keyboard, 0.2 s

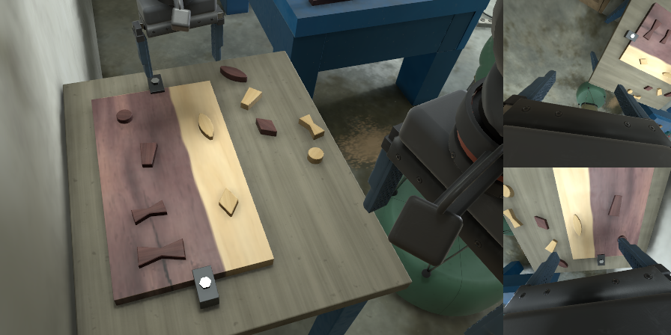R -94 470 591, 0 100 0, -91 0 -41, 110. L 149 298 150, 0 100 0, -46 0 89, 110. Camera 653, 4 79 61, 100 -5 0

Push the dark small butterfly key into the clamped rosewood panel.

esc
